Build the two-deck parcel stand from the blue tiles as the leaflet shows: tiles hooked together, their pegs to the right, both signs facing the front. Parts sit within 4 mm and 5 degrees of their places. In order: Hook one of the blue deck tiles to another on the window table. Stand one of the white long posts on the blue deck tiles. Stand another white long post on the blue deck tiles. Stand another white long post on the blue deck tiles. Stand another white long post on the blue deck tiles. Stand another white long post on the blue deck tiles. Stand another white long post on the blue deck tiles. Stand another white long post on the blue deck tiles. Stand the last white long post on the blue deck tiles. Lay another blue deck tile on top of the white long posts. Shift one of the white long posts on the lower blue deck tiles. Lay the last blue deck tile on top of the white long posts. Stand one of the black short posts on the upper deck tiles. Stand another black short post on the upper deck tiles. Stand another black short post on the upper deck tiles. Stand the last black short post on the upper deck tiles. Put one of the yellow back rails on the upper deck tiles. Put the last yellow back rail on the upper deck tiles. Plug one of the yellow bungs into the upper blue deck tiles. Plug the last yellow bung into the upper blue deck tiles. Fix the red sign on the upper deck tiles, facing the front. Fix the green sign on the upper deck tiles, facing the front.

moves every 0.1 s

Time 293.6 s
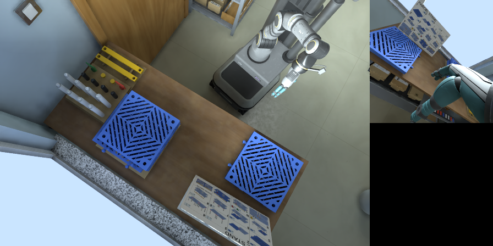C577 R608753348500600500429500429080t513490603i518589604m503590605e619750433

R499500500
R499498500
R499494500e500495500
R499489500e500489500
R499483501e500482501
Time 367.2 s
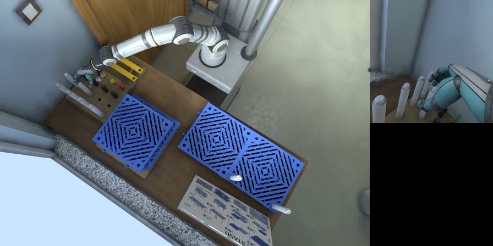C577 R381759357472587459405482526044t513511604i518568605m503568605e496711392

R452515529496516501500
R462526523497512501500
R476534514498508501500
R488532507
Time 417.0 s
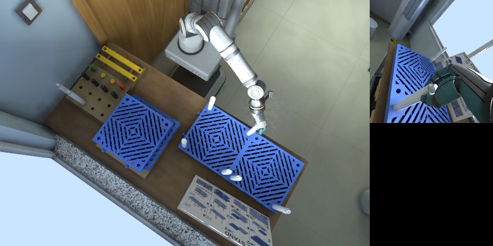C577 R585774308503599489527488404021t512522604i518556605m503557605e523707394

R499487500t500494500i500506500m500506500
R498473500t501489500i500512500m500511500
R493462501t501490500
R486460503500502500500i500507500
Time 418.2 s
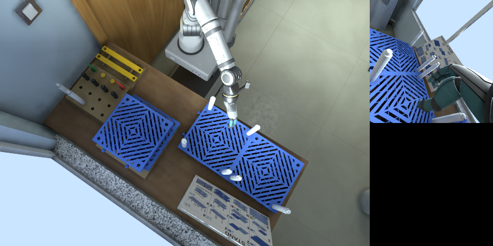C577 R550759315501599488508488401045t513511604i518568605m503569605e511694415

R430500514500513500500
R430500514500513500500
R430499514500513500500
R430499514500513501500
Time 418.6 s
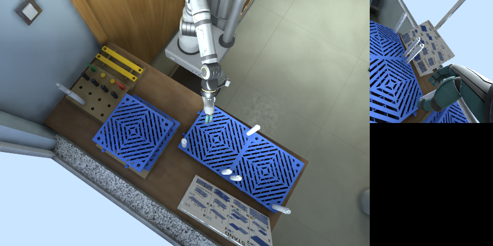C577 R523759320499599488491488401045t513511604i518568605m503569605e509693425

R430499514500513501500
R430500514501513501500
R430500514501513500500
R430500514500513500500
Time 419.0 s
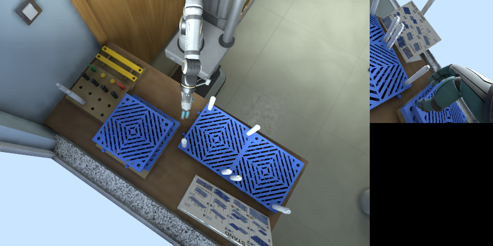C577 R499759324497599488476488404045t513511604i518568605m503569605e509692430

R430499514500513500500
R430499514500513501500
R430500514500513501500
R430500514500513501500
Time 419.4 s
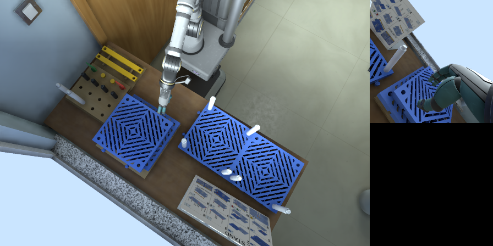C577 R475759329495599489461488409045t513511604i518568605m503569605e507692431

R430500514500513500500
R430500514500513500500
R430500514499513500500
R430500514499513501500
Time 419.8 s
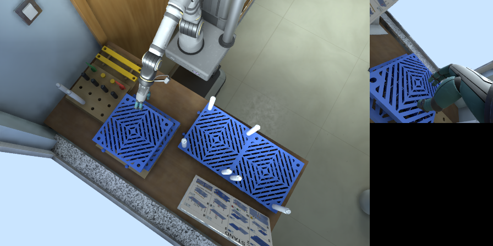C577 R451759333493599490448488416045t513511604i518568605m503569605e504693426

R431500514500513501500
R430500514500513501500
R430500513500513501500
R430500514499513501500
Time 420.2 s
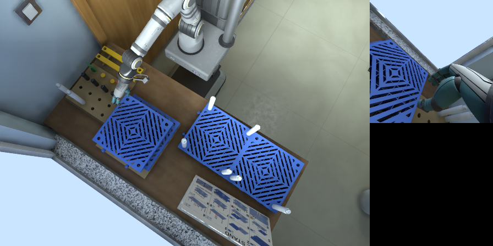C577 R427759338491599490435487425045t513511604i518568605m503569605e497694419

R431500514499512501500
R431500514499512500500
R431500514500512500500
R431500513500512501500
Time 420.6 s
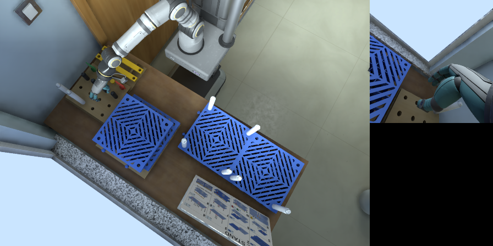C577 R403759342490599491425487435045t513511604i518568605m503569605e487699411

R431500514500512501500
R431500514499512501500
R431500514499512501500
R432501513499512501500
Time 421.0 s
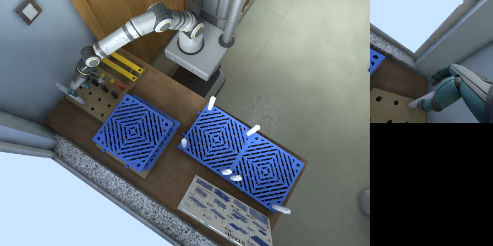C577 R379759347489599493417487446045t513511604i518568605m503569605e473709404

R441510511500511501500
R452519509500509501500
R470528505
R484529503
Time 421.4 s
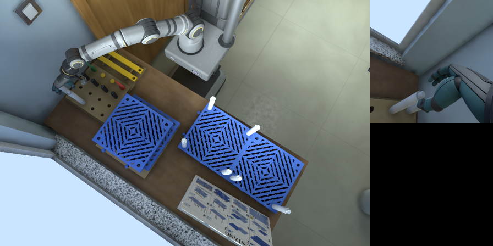C577 R361764350488599494411487456045t513511604i518568605m503569605e460726401

R495521501
R499510500
hold
hold
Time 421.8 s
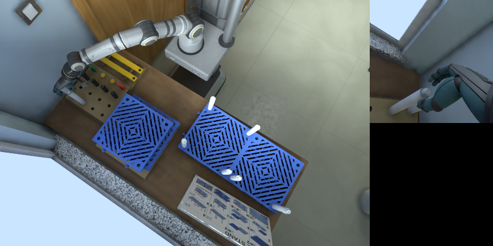C577 R360770350487599494411486456045t513511604i518568605m503569605e459727400

R500500500
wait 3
R501500500
hold
hold
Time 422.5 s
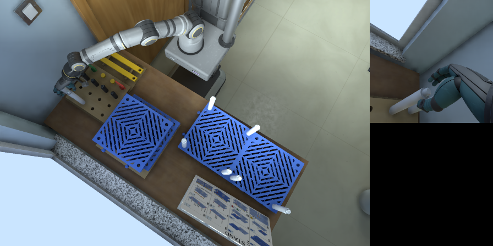C577 R360770350487599494411486456045t513511604i518568605m503569605e459727400

hold
R500505500t500504500i500497500m500497500
R500511501t500509500i500492500m500492500
R500515501t500512500i500488500m500488500
R500514501t500511500i500488500m500488500
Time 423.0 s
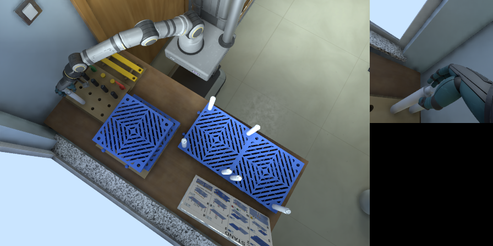C577 R360773350487599494411486456031t513518605i518561605m503562605e459727400

R500509500t500505500i500494500m500494500
Rt500509498i500494499m501497499
R500502500t502522492i499486495m501494497
Rt504533484i499478490m501489495
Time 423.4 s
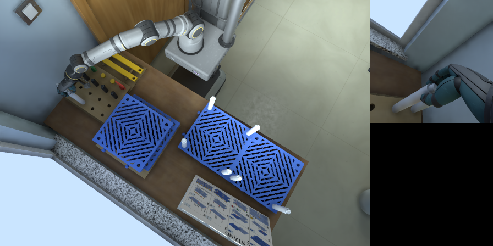C577 R360775350487599494411486456018t513524604i518555605m504556605e459727400

Rt504533484i499477490m500488495
Rt504533484i499476490m500487495
hold
R500498500t504532484
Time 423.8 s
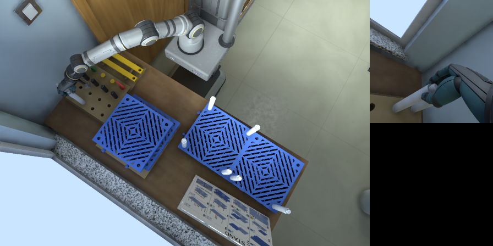C577 R360775350487599494411486456016t513526604i517554605m502555605e459727400

R500486500t504530485i500478490
R500470500t503529487i500480492m501489496
R501450499t503527488i500481492m501490496
R505439499t502526489i501482493m501491497
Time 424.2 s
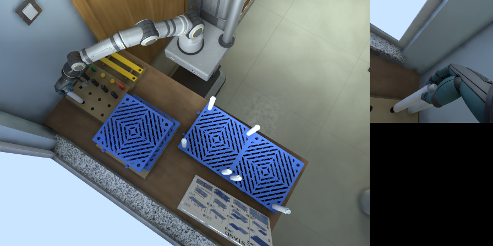C577 R360769350487599494411486456016t513525604i518554605m502555605e459726401

R517441496500498500500t502524490i499484494
R531451492500496500500t502523491m501492497
R548468486500493500500t502522492i498485495
R561483483500491500500t502521492i498486495
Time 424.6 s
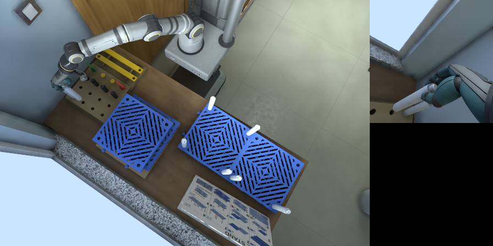C577 R369749348487599493413486453016t513525604i519553605m502555605e465718402

R569494482500490499500
R572498481500490499500t502521492i499487495
R572500481501489499500
R572500481501489499500
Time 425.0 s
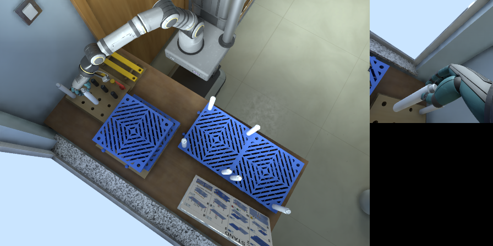C577 R393748342488599492419485443016t513525604i518553605m502555605e483702407

R571500481501489499500t502522492i499486495
R571500481501489499500
R571500481501489499500
R571500481500489499500
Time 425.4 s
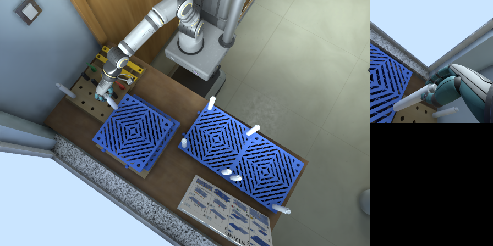C577 R418748335489599491428486432016t513525604i519553605m503555605e495696414

R571500480500489499500
R571500480500489499500
R571500480501489499500
R571499481501489499500
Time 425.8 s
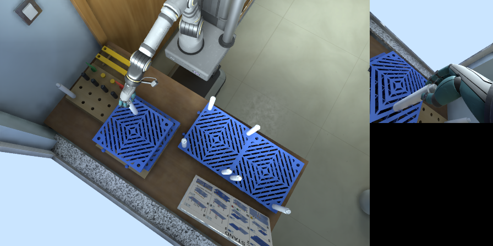C577 R443748329491599490437486424016t513525604i519553605m503555605e502693422

R570499481501489499500
R570499481500489499500
R570500481500489499500
R571500481500489500500
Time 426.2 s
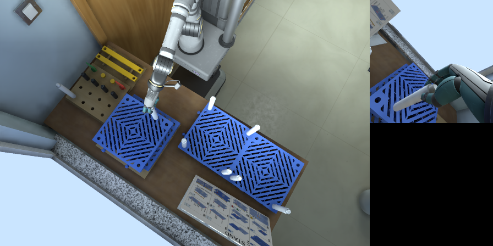C577 R468748323493599489447487416016t513525604i519553605m503555605e505693425

R571500480501489500500
R571500480501489500500
R570500480501489499500
R570500481500489499500
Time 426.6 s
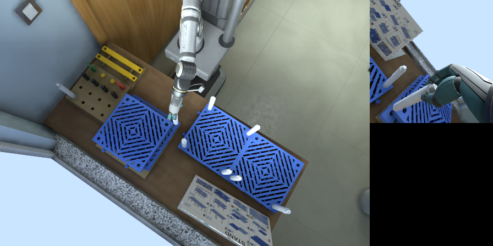C577 R493748316494599489459488410016t513525604i519553605m503555605e507693423

R570499481500489499500
R571500481500489499500
R571500481500489499500
R571500481500489499500
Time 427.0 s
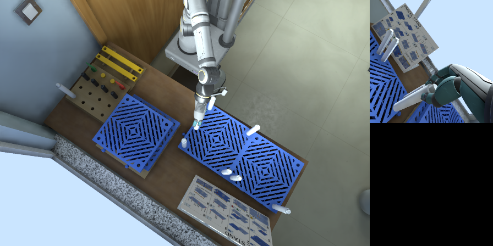C577 R518748310496599489471488405016t513525604i519553605m503555605e509694417

R570499481500489500500
R570499481500489500500
R570499480500489499500
R570500480499489499500
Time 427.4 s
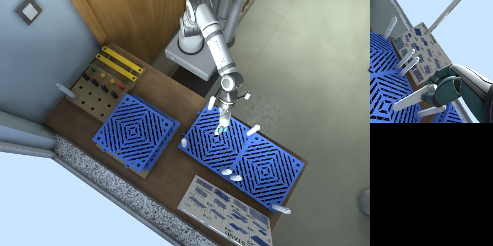C577 R543748303497599489483489402016t513525604i519553605m503555605e514698406

R570500481499489499500
R570500482499490500500
R570499483500490499500
R570500486500489499500
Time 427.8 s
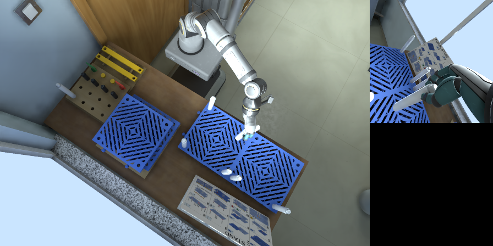C577 R565748298498599489494489401016t513525604i519553605m503555605e524707394

R567500497500489499500
R562503508499490499500
R549512515499492499500
R533523515499494499500
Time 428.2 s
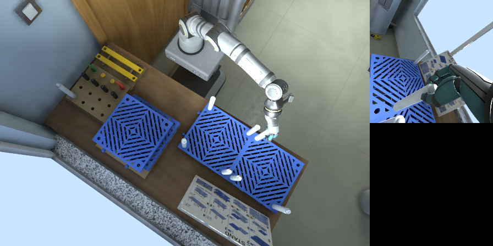C577 R590750298501599489507489401016t513525604i519553605m503555605e534716389

R517534510
R507540505
R501540502
R499535501500500500500
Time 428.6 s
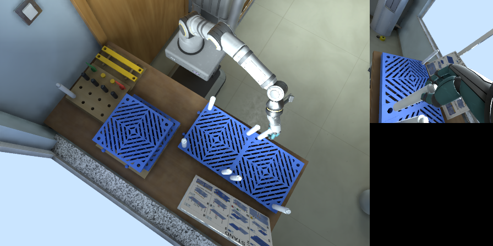C577 R595763301501599489510489401016t513525604i519553605m503555605e535716390

R499522501m502492497
R499511500
Rt503522492
Ri497485494
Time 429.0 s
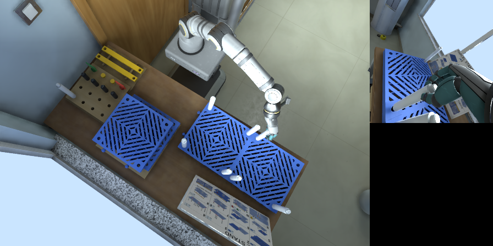C577 R595769301501599489510489401017t513525604i519553605m504555605e536717389

hold
hold
Rt502516495i500490497m500494498
R498498500
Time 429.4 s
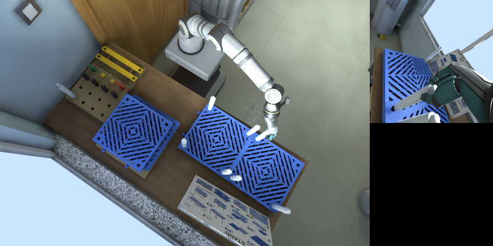C577 R595769301501599489510489401017t514524604i516553605m504555605e536717389

Rt501517494
hold
hold
R500500503t501519494i499488496
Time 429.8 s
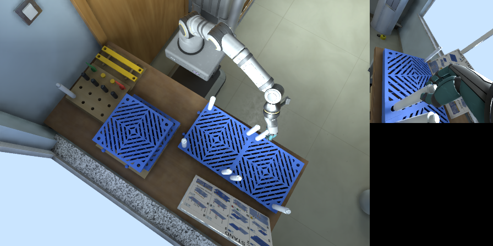C577 R595768301501599489510489401017t514524604i518554605m504555605e536717389

R500501505t501519493
R500506504
R500509502
R499509501
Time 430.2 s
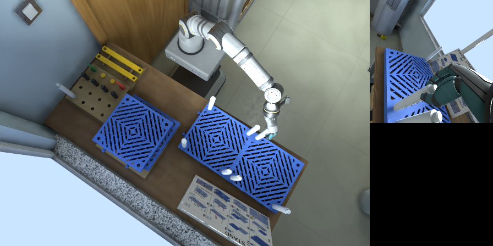C577 R595770302501599489510489401017t514525604i517554605m504555605e536716390

hold
hold
hold
hold
R500502499t500510497i500494498m500497499
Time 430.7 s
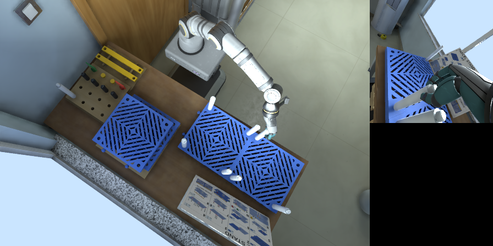C577 R595772302501599489510489401017t514525604i517554605m504555605e536716390

R500504498t500500501i500499500m500499500
R500505498t500499500i500501500m500501500
R499504499t500499500i500502500m500502500
Rt500499499i500502500m500503500
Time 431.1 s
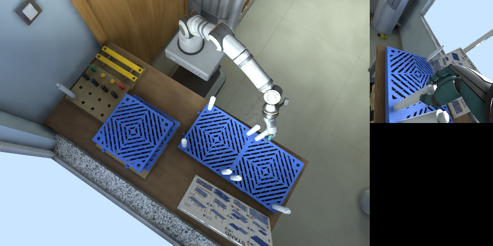C577 R595773301501599489510489401021t514522605i517556605m504557605e536717389

R499499500t500498500i500503500m500503500
R499491500t500492500i500509500m500508500
R499482500t499489500i500511500m500510500
R499472500
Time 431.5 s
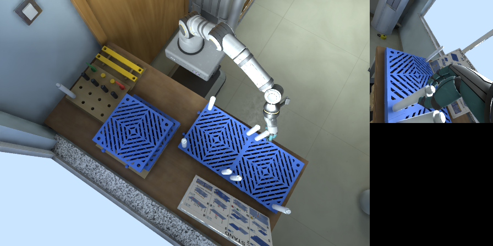C577 R595770301501599489510489401038t514514604i517565605m504565605e536717389

R499467500
R499468500
R498474500
R499483500
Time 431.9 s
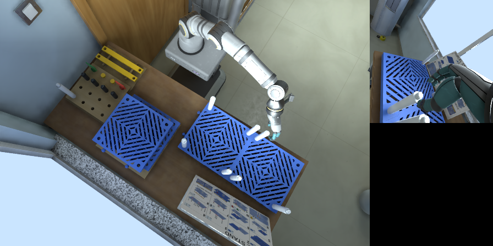C577 R595760301501599489510489401044t513511604i517567605m504568605e536716390

hold
hold
hold
B500499500
B500490500
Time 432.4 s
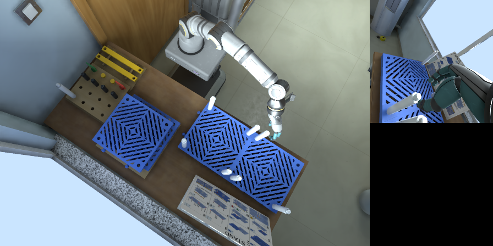C577 R595759301501599489510489401044t513511604i517567605m504568605e536716390

B500475500
R496498502 B501459500
B501450500
B501448500
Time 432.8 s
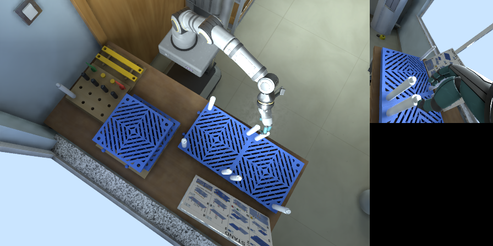C577 R583759309501599489510489401044t513511604i517567605m504568605e524715398

B501455500
B501470500
hold
hold
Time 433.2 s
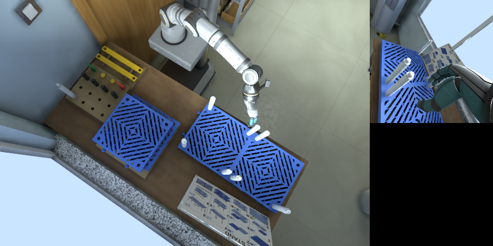C577 R572759316501599489510489401044t513511604i517567605m504568605e513716404

hold
hold
hold
hold
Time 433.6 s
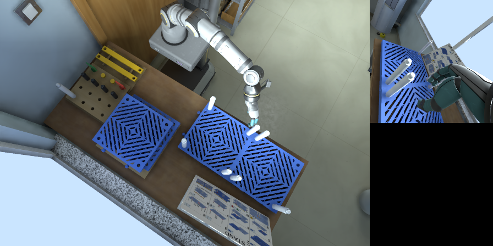C577 R573759316501599489510489401044t513511604i517567605m504568605e513716404

hold
R484500501500502500500
R468500503500504500500
R449500504500507500500
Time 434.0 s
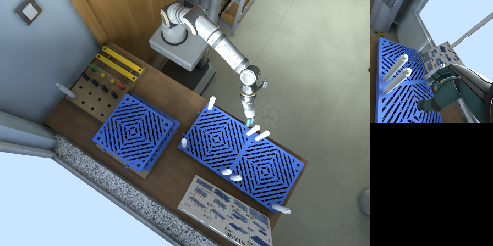C577 R569759316501599489509489401044t513511604i517567605m504568605e511713406

R438500505500509500500
R432500506500510500500
R431500506500510500500
R431500506500510500500
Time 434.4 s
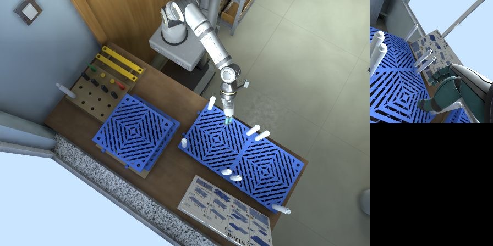C577 R544759318500599488496488401044t513511604i517567605m504568605e501703413

R431501506500509500500
R430501506501510500500
R430501506501510500500
R431501506500510500500
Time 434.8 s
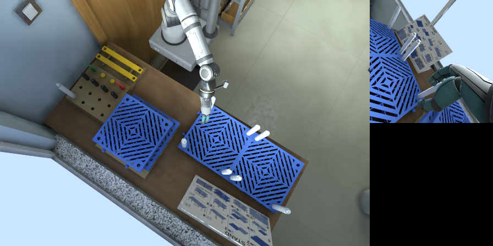C577 R520760319498599488485488402044t513511604i517567605m504568605e493698421

R431501506500510501500
R431500507500510501500
R430500507500511501500
R430501508500511500500
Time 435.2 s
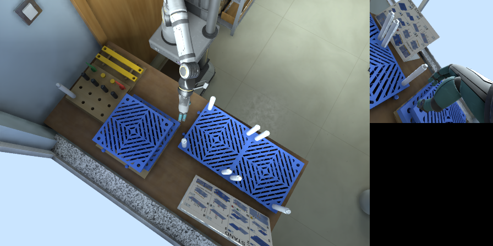C577 R496760321496599488473487405044t513511604i517567605m504568605e488695426

R431501508500511500500
R431501509500511500500
R431500509500512500500
R431501510500512500500
